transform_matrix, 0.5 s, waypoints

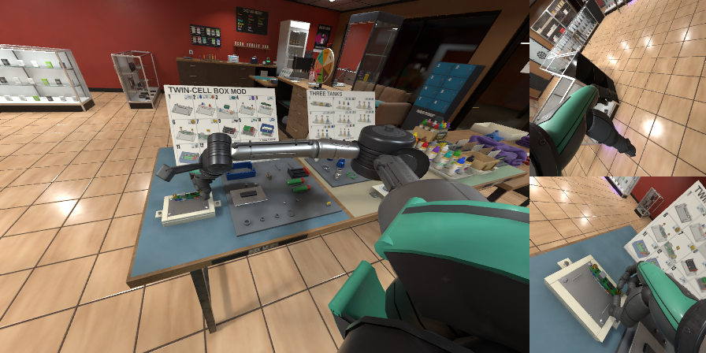R 535 -194 31, 5 0 -100, 100 -4 5, 5, tips 18 32 106, 19 60 108, 6 44 65, -10 42 58, -22 41 53. L 477 360 298, 0 0 -100, -85 -53 0, 96, tips 15 12 123, 21 -106 124, 4 -106 125, -13 -107 122, -28 -104 102. Base. Head -40 30. Camera 130 -59 399, 59 -56 -59, -64 -76 9
right matrix: 0.037 0.998 0.051 0.535 0.999 -0.037 -0.004 -0.194 -0.002 0.051 -0.999 0.031; gripper: 0.005; thumb: 0.018 0.032 0.106; index: 0.019 0.060 0.108; middle: 0.006 0.044 0.065; ring: -0.010 0.042 0.058; little: -0.022 0.041 0.053
left matrix: 0.531 -0.848 0.002 0.477 -0.848 -0.531 0.000 0.360 0.001 -0.001 -1.000 0.298; gripper: 0.096; thumb: 0.015 0.012 0.123; index: 0.021 -0.106 0.124; middle: 0.004 -0.106 0.125; ring: -0.013 -0.107 0.122; little: -0.028 -0.104 0.102
base: 0.000 0.000 0.000
head: -0.704 0.522

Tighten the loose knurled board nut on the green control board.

right matrix: 0.038 0.998 0.052 0.535 0.999 -0.037 -0.004 -0.194 -0.002 0.052 -0.999 0.034; index: 0.018 0.061 0.108; middle: 0.006 0.044 0.073; ring: -0.010 0.042 0.063; little: -0.021 0.040 0.057
left matrix: 0.531 -0.848 0.002 0.477 -0.848 -0.531 0.000 0.359 0.001 -0.001 -1.000 0.297
base: 0.000 0.000 0.001
